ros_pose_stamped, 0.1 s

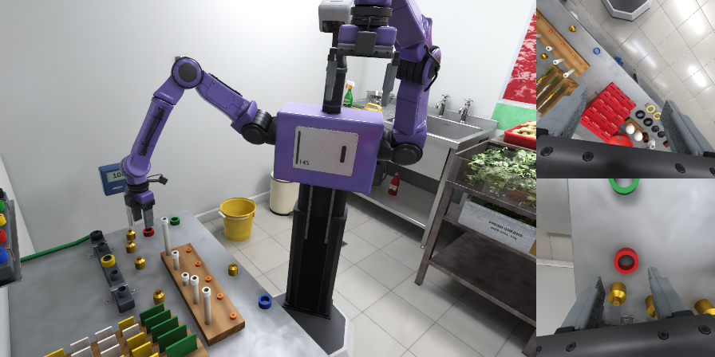R 330 -571 63, 0 -1 -100, 34 94 0, 56. L 460 75 581, 0 0 -100, 0 100 0, 94. Base. Camera 1106 76 704, -87 -23 -44, -28 96 4
right_pose: {position: {x: 0.3299, y: -0.5713, z: 0.0627}, orientation: {x: 0.175, y: 0.985, z: -0.002, w: 0.002}}
right_gripper: {position: 0.0562}
left_pose: {position: {x: 0.4597, y: 0.0747, z: 0.5811}, orientation: {x: 0.000, y: -1.000, z: 0.000, w: 0.000}}
left_gripper: {position: 0.0940}
base: {forward: 0.0000, left: 0.0000, turn_left: 0.000}

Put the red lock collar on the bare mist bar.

right_pose: {position: {x: 0.3221, y: -0.5637, z: 0.0525}, orientation: {x: 0.175, y: 0.985, z: -0.001, w: 0.000}}
left_pose: {position: {x: 0.4595, y: 0.0737, z: 0.5812}, orientation: {x: 0.000, y: -1.000, z: 0.000, w: 0.000}}
